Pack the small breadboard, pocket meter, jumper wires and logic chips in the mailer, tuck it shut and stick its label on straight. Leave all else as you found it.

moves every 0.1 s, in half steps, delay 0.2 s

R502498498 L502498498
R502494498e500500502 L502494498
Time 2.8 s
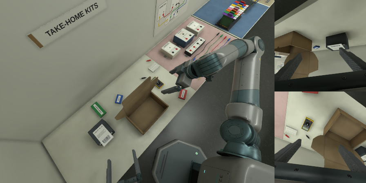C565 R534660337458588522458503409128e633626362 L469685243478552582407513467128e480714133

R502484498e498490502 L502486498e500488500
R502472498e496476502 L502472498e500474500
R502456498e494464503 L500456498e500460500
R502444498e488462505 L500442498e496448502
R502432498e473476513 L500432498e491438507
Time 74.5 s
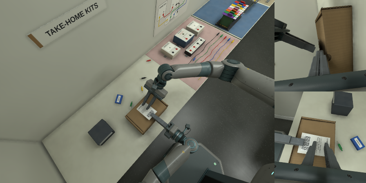C565 R502692311460582459429500570027e614643342 L512696300430517569512598488000e496676199

hold
hold
L498498496
hold
L498498496
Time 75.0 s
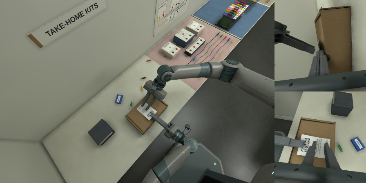C565 R501692310460582459429500570027e613643342 L512696300430517569512598488000e496676199

hold
hold
R493514495
R489528491 L502496498500500500514
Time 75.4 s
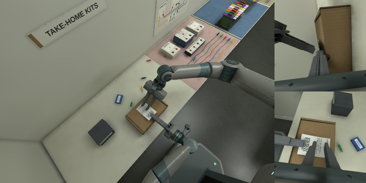C565 R501692310460582459429500570027e613643342 L512696300430517569512598488000e496676198

R489536489 L500494498
R493530493 L500496498e495494507
R498518496 L500494498
R500510498 L500494498
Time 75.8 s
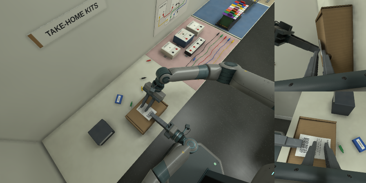C565 R500696309460582459429500570027e612645341 L512695300430517569512599488014e496676198

L502494498
L502496496
R500508498506500503500 L511496489
R500506498511500509500e513500505 L520498480
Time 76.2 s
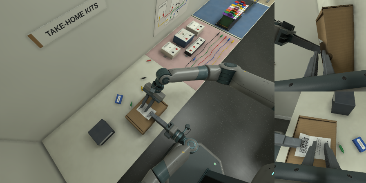C565 R500697309459582459429500570026e612646340 L512694300430517569512598488014e495675199

L531496469e520522482
R504504496 L537492462e531536469
R511492487 L544480456e546548455
R522480476 L543468448500500500517e553554443
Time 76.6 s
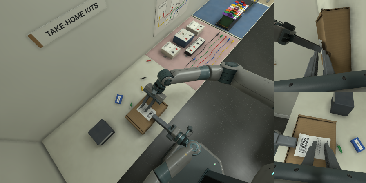C565 R499697309456582462429494570027e614646341 L514694298430518569512598488014e496677198

R533482465 L512462433e534544414
R539492462 L468464419502500502524e494518396
R531512469 L431468408e453486388
R518522480 L419470407502500502510e432464394
